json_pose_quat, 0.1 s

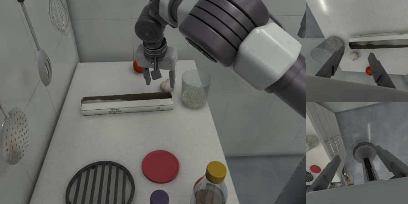R 510 54 276, 0 0 -100, 0 -100 0, 104. L 537 513 119, 21 -14 -97, 40 91 -5, 68. Camera -95 617 594, 75 -10 -65, -13 -99 0
{"right": {"position": [0.510, 0.054, 0.276], "rotation": [0.001, 1.000, 0.000, 0.000], "gripper": 0.104}, "left": {"position": [0.537, 0.513, 0.119], "rotation": [0.118, 0.201, 0.971, -0.049], "gripper": 0.068}}

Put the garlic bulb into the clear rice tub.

{"right": {"position": [0.510, 0.054, 0.275]}, "left": {"position": [0.586, 0.507, 0.096], "rotation": [0.164, 0.268, 0.947, -0.062]}}
